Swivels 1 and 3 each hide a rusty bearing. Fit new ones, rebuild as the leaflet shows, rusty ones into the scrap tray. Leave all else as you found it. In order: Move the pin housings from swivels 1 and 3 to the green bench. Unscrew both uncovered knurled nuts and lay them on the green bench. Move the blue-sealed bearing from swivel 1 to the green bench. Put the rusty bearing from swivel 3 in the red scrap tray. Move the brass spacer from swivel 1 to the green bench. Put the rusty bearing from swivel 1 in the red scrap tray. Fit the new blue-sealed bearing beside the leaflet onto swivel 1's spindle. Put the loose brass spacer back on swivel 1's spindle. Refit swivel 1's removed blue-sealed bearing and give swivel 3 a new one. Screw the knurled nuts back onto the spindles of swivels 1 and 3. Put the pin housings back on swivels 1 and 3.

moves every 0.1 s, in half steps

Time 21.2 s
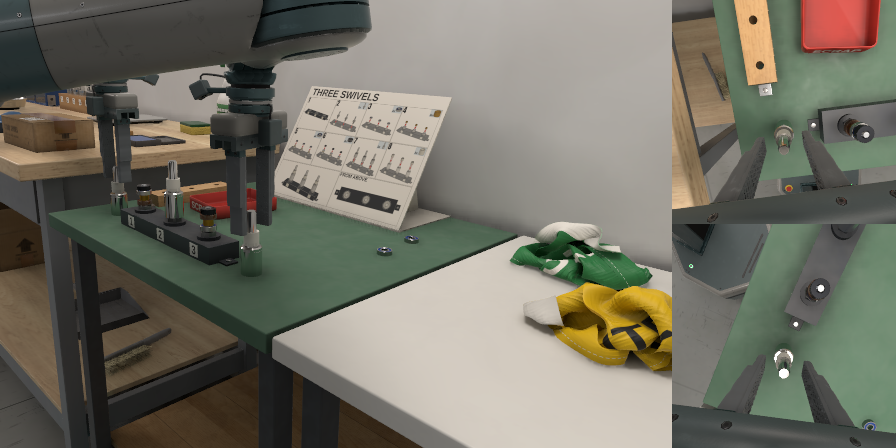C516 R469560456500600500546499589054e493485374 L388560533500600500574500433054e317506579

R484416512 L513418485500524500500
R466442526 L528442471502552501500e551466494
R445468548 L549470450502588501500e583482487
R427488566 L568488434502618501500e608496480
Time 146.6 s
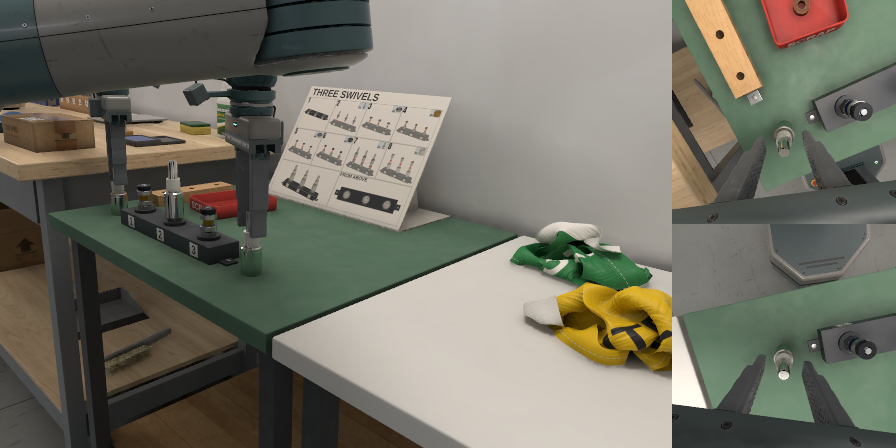C516 R469565456500600499456501590054e493489375 L388565533500600500550500414054e316499579

R498572499 L497572497e497542503
R498552499 L498554499e499530502
R498532499 L498532499
R498518499 L498518499
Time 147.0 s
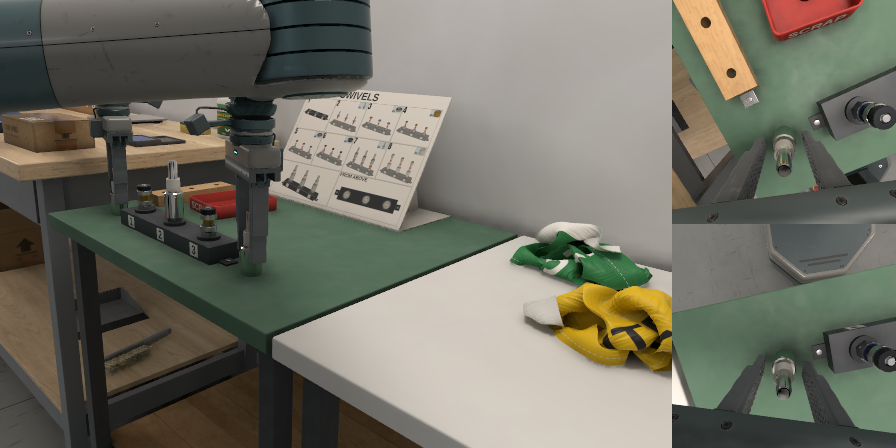C516 R469573456500600499456500590054e494494376 L388573533500600500550500414054e316505579

R498510499
L498504499
hold
hold
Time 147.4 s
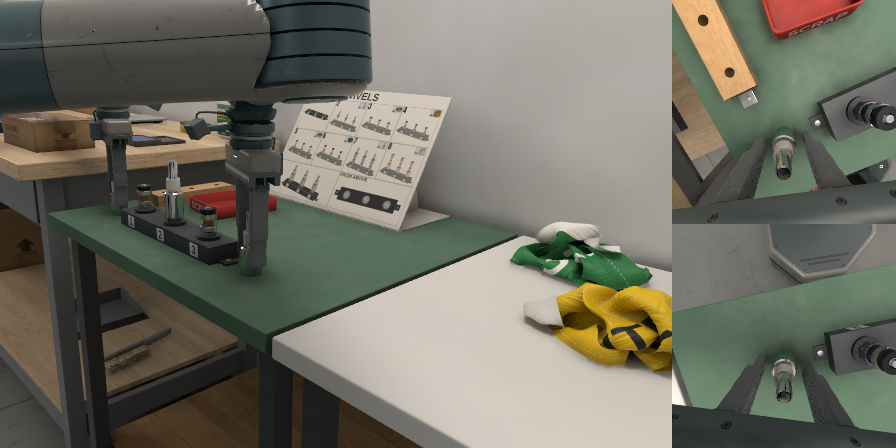C516 R469575456500600500456500590054e494495376 L388575533500600500550500414054e316505579

R498498499501500498460 L498498499500500500460
R498498499501500498460 L498498499500500500460
R498498499500500500460 L498498499500500500467
R498498499500500500490
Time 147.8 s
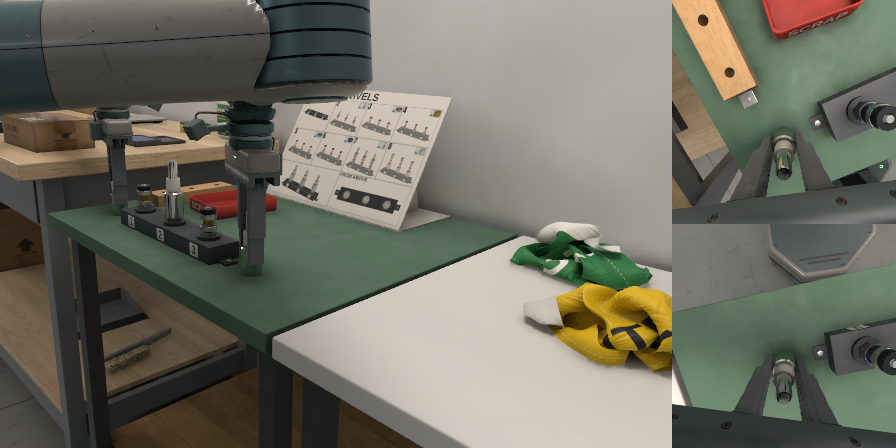C516 R469575456500600500456500590033e494495375 L388575533500600500550500414033e316505579

R498494499500500500490 L498494499
R498474499500500500490 L498474499
R498450499 L498450499
R497420500e495458496 L498422499
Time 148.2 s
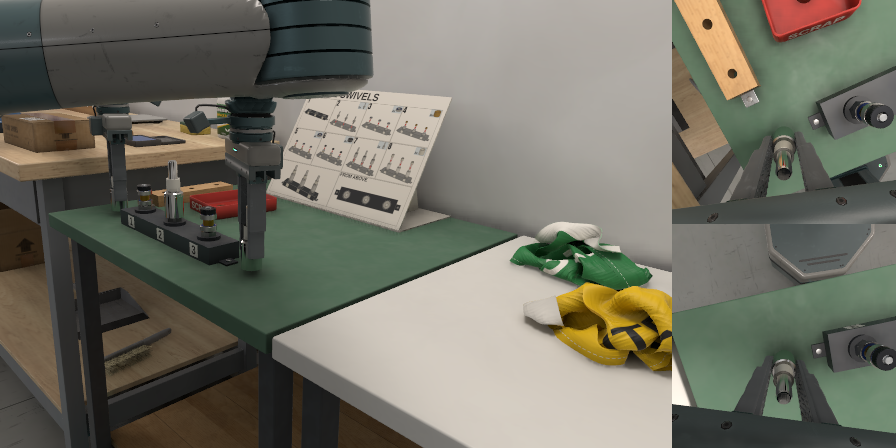C516 R469571456500600500456500590033e494494375 L388571533500600500550500414033e316504579

R498408499e494452495 L498408499
R497424500 L498426499
L498454499
hold
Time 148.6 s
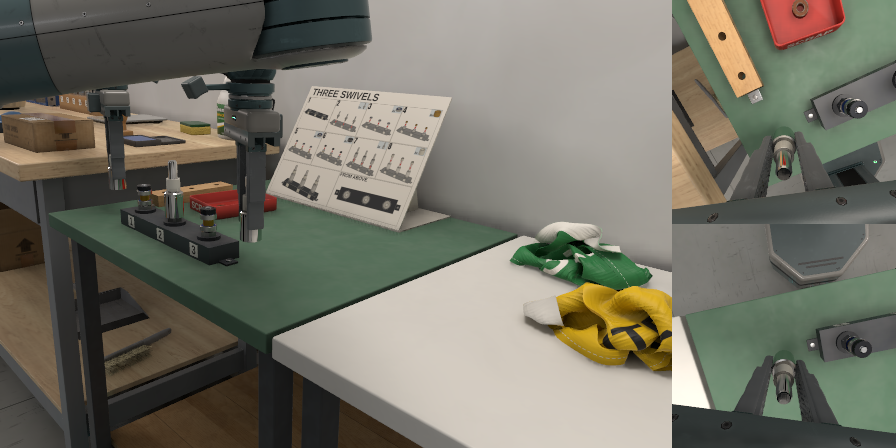C516 R469561456500600500456500590033e493488374 L388561533500600500550500414033e316498578

hold
R498496499
hold
hold
hold
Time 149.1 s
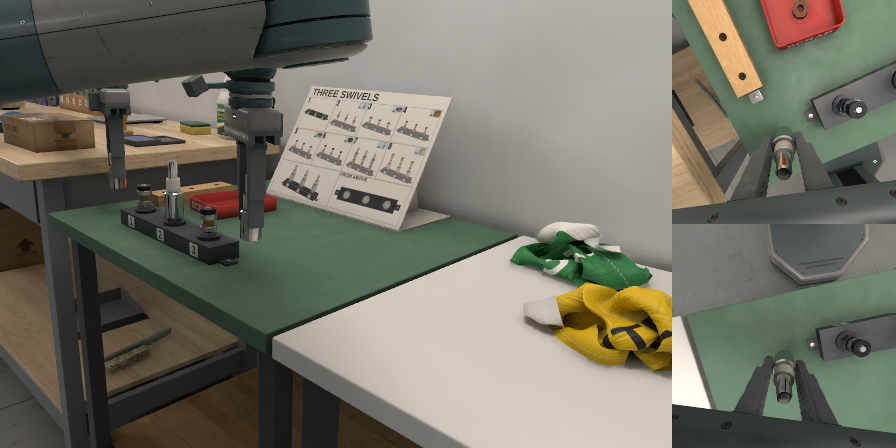C516 R469560456500600500456500590033e493487374 L388560533500600500550500414033e316497578

R489478506 L509478489
R476460519 L520460477
R453440542 L544440456
R431436562 L563434436
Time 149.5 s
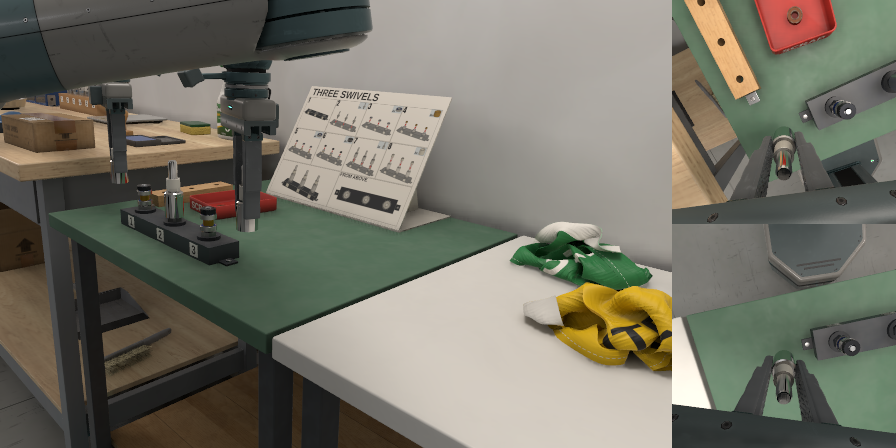C516 R467556458500600500456500590033e493485378 L390556531500600500550500414033e320495578

R413444579e489452610 L581444419e620456469
R405460585e483458620 L590460411e628464465
R413486576e484474610 L579486418e615482465
R429508560e486492589 L562506435e589500474
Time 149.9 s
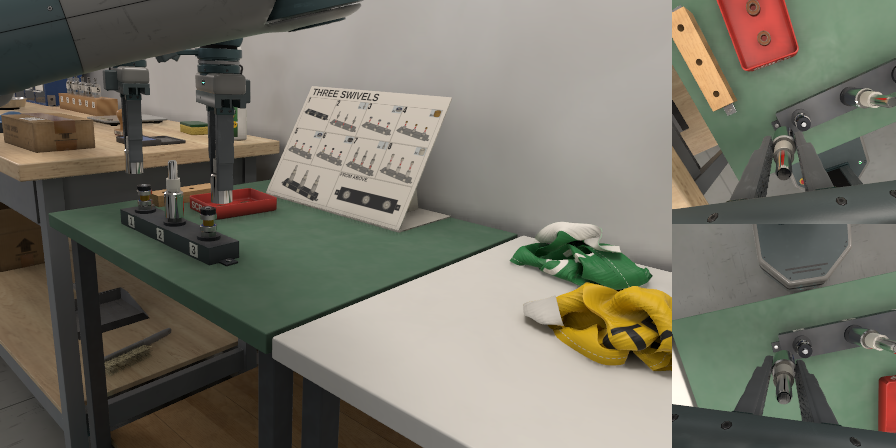C516 R455550469500600499456501590033e491478395 L402549520499600500550501414033e339489573

R454514537 L538514459e551506484
hold
hold
L501498496
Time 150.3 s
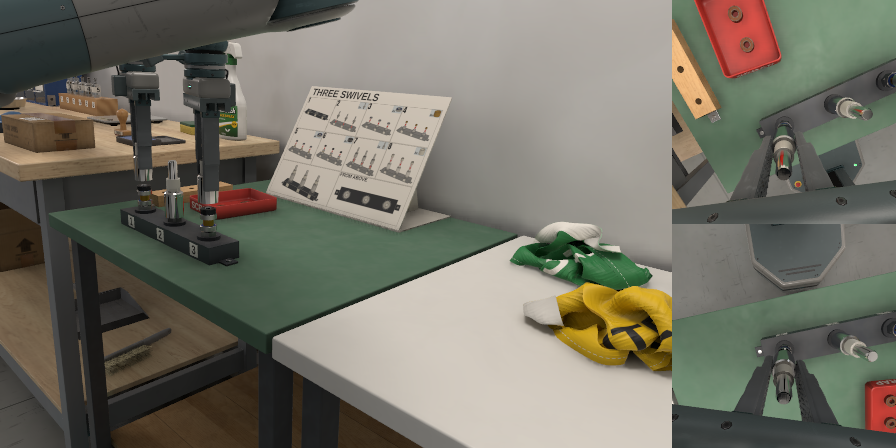C516 R448552475500600500456500590033e490478402 L408551513500600500550500414033e346489570

hold
hold
L498498499
R498502499 L498502499
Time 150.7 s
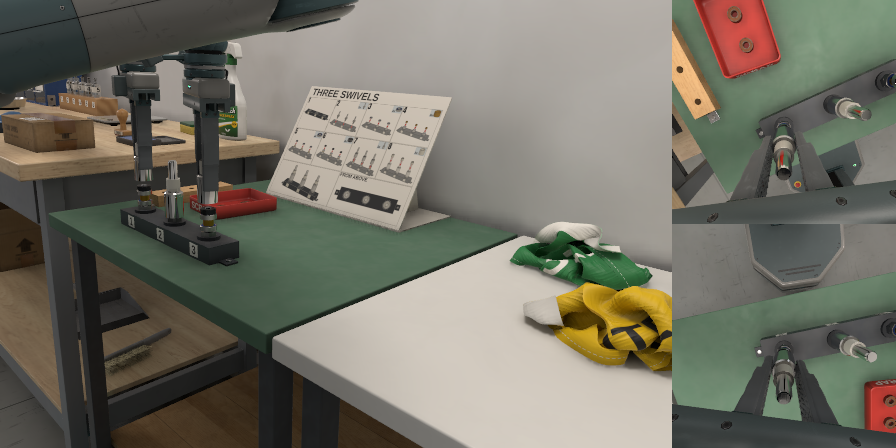C516 R448552475500600500456500590033e490478402 L409551513500600500550500414033e346489570

R498506499 L497506497
R498512499 L497510497
R498514499 L497512500
R498514499 L497514500
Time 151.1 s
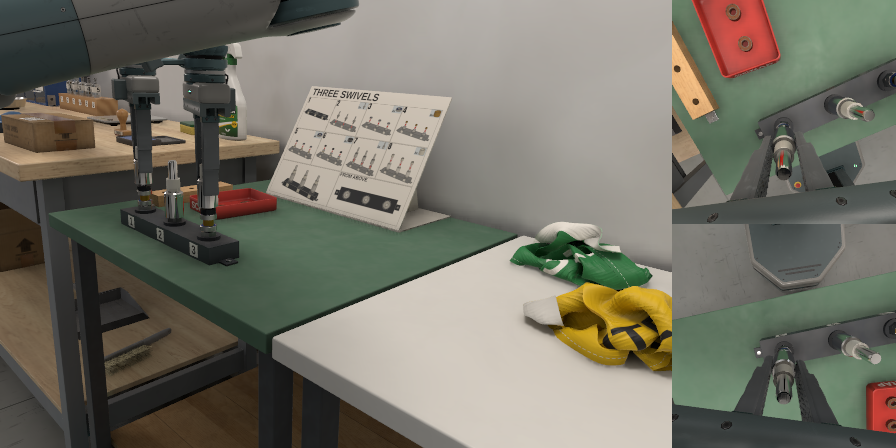C516 R448554475500600500456500590033e490479402 L408553513500600500550500414033e346490570

R498512499 L497514500
R498512499 L498514499
R498512499 L498512499
R498512499 L498512499
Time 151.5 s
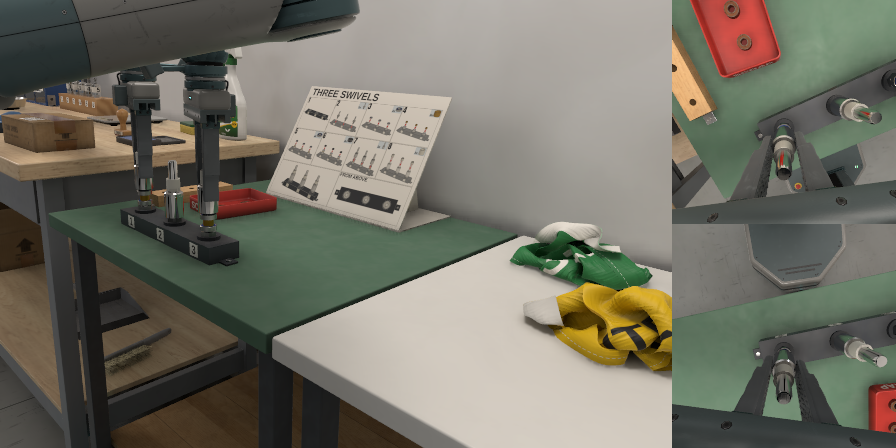C516 R448556475500600500456500590033e490480402 L408556513500600500550500414033e346492571

R498514499 L498512499
R497514500 L498514499
R497514500 L498514499
R497512500 L498514499
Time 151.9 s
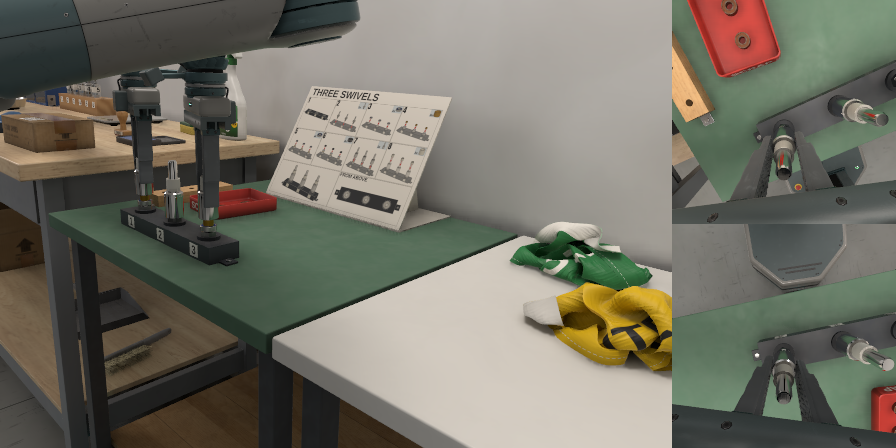C516 R448558475500600500456500590033e490482403 L408558513500600500550500414033e347493571

R498512499 L498512499
R498512499 L498512499
R498512499 L497512497
R498512499 L497514497
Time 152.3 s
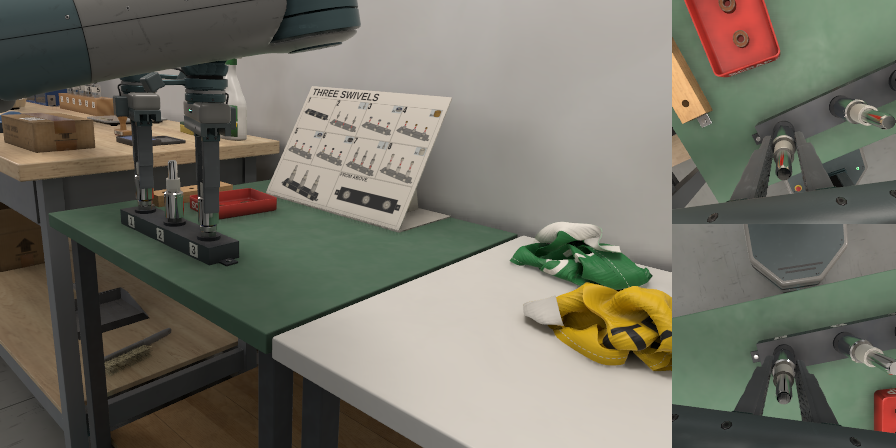C516 R448561475500600500456500590033e491483403 L408561513500600500550500414033e347495571

R498514499 L498514499
R498514499 L498514499
R498512499 L498512499
R498508499 L498508499
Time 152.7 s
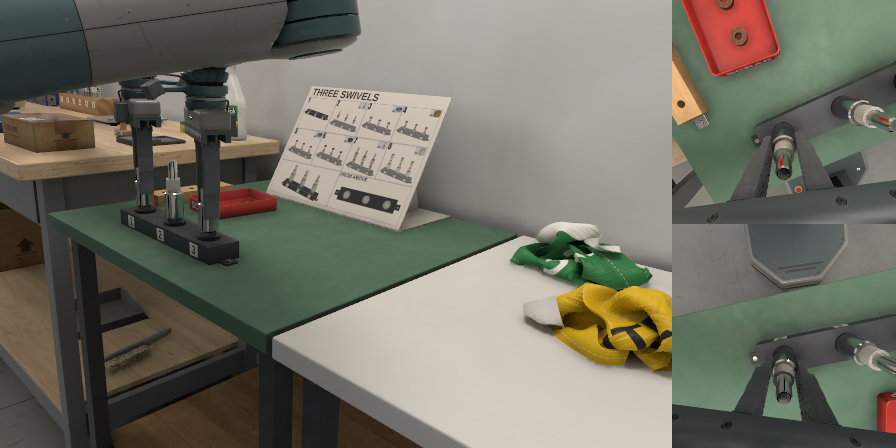C516 R448564475500600500456500590033e491485403 L408563513500600500550500414033e347497571

hold
hold
hold
R498500499500500500521 L497500500500500500521
hold
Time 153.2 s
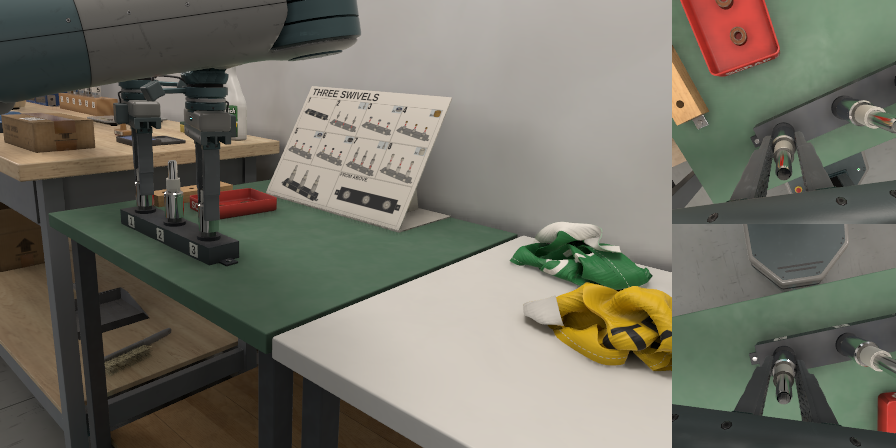C516 R448564475500600500456500590044e491485403 L408564513500600500550500414041e347497571

hold
L498498499
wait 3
R498476499 L498476499
R498454499 L498454499
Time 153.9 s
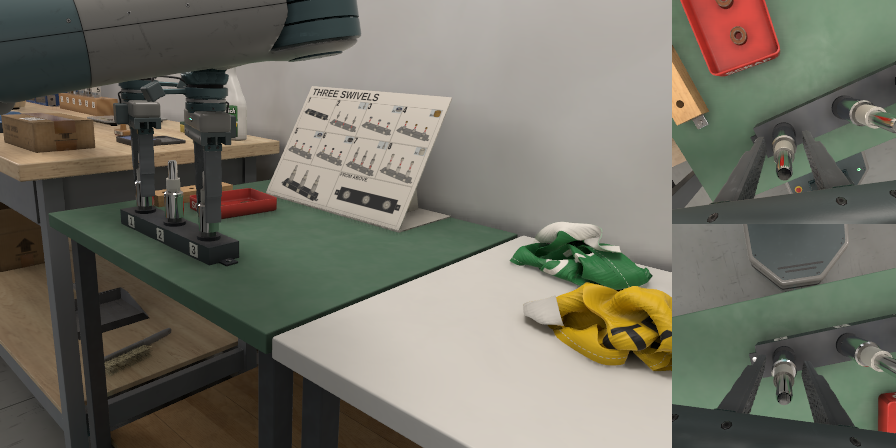C516 R448564475500600500456500590054e491485403 L408564513500600500550500414054e347497571

R498428499 L498430499
R496414499e491450492 L498414499
R496402499e488444492 L498402499
R498398499500500500526e486442488 L497398500500500500526
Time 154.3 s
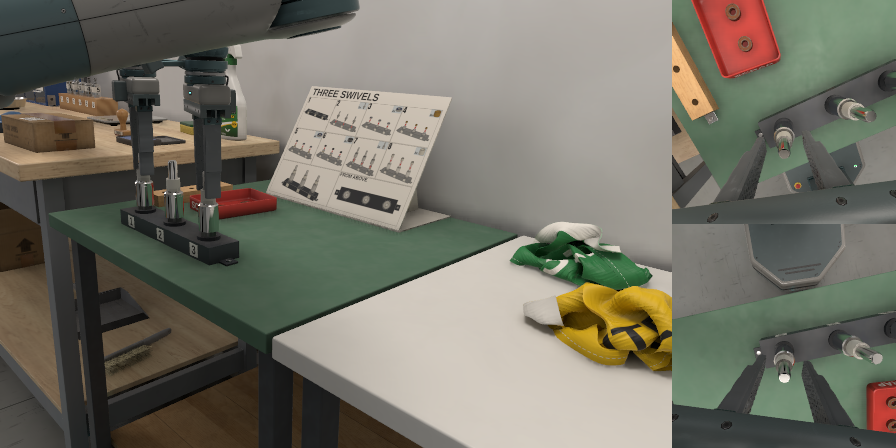C516 R448552475500600500456500590054e490478402 L408552513500600500550500414054e346490570

R506408490 L488408508
R517422480 L477422517
R532422467 L464424530e448458511
R541418459 L453420539
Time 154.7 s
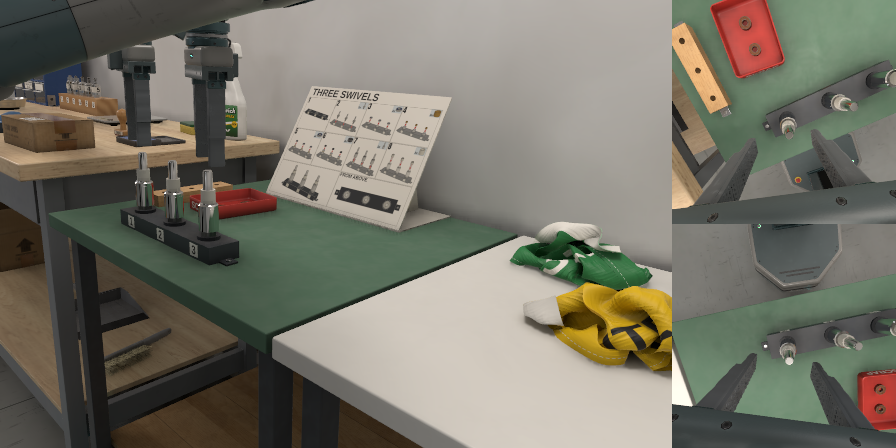C516 R450539473500600500456500590080e488472397 L406538516500600500550500414080e342483570

R542420457 L453422539
R536432462 L458432533
R522454474 L472456523
L484476512500500500500
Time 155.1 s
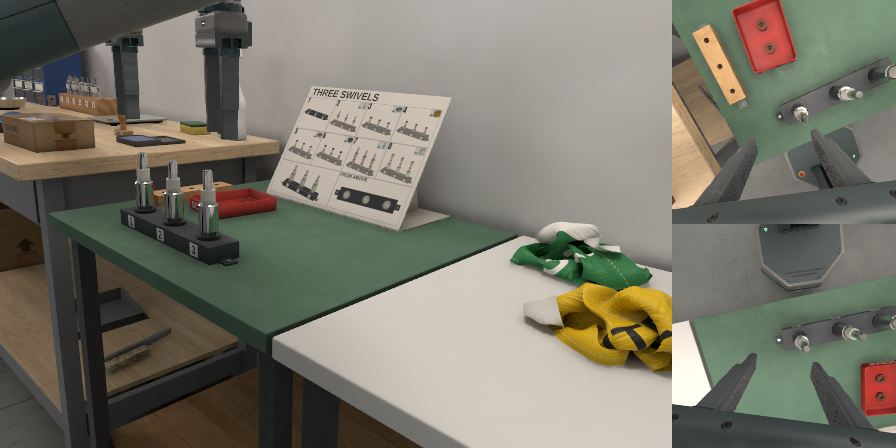C516 R456529468500600500456500590080e488468389 L400528521500600500550500414080e334477572

hold
hold
hold
hold
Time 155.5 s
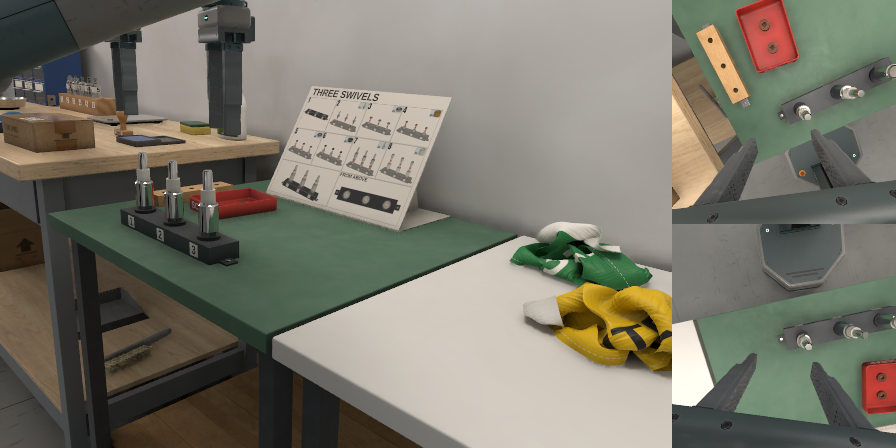C516 R457527467500600500456500590080e488468388 L399527522500600500550500414080e333477572

hold
hold
hold
hold
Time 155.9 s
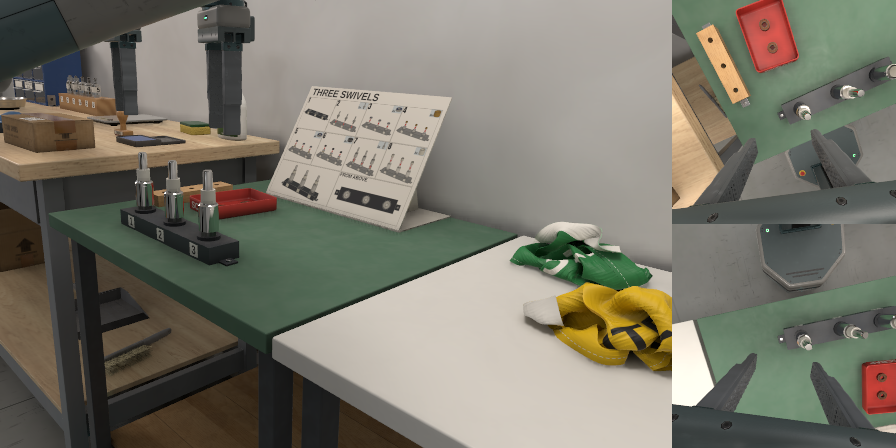C516 R457527467500600500456500590080e488468388 L399527522500600500550500414080e333477572

hold
hold
hold
hold
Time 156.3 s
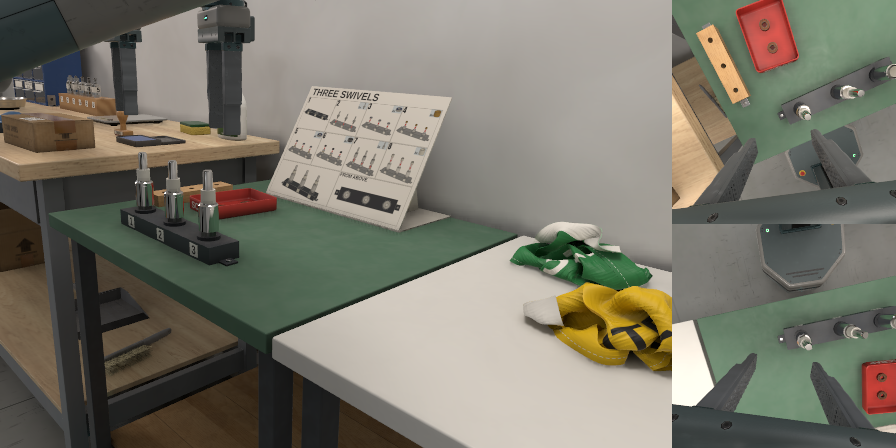C516 R457527467500600500456500590080e488468388 L399527522500600500550500414080e333477572

done
